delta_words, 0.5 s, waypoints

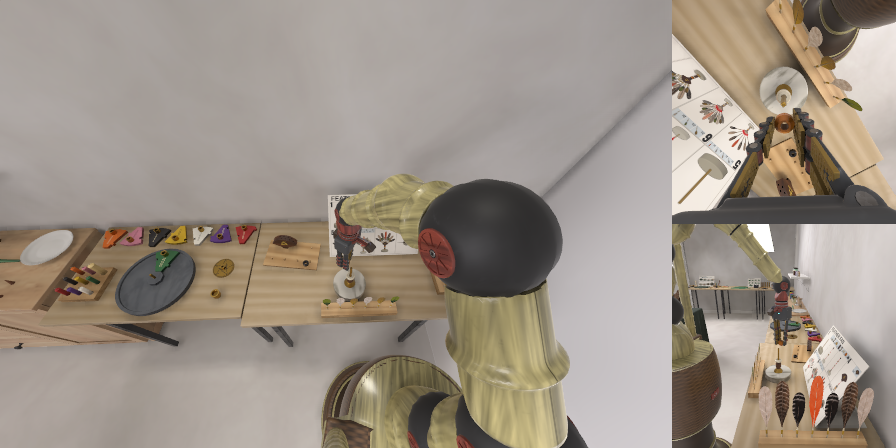R 39 740 406, 0 100 0, -54 0 -84, 29. Base. Camera 938, 0 79 62, 100 0 0

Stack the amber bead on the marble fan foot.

R right 18 down 3 near 11 close 9 B500500500
